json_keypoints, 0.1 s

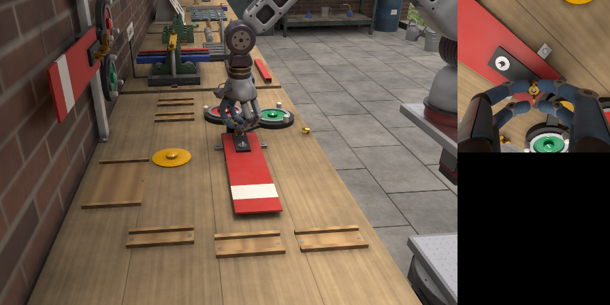R 902 -17 53, 0 0 -100, 66 -75 0, 10, tips 18 -13 131, 18 13 130, -18 14 130, -18 -13 131. Base. Camera 1018 1017 522, -7 -88 -47, -100 9 -1
{"arm": {"points": [902.3, -16.8, 172.9, 891.8, -5.5, 53.0, 911.7, -28.2, 52.9], "thumb": [18.5, -12.8, 131.0], "index": [18.4, 13.4, 130.5], "middle": [-18.4, 13.7, 130.4], "ring": [-18.4, -13.1, 130.7]}, "base": [0.0, 0.0, 0.000]}

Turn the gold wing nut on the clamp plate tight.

{"arm": {"points": [902.2, -17.3, 159.9, 894.8, -8.2, 40.0, 908.8, -25.4, 39.9], "thumb": [18.5, -8.8, 131.0], "index": [18.4, 8.4, 130.5], "middle": [-18.4, 8.8, 130.4], "ring": [-18.4, -8.1, 130.7]}, "base": [0.2, 0.0, 0.000]}
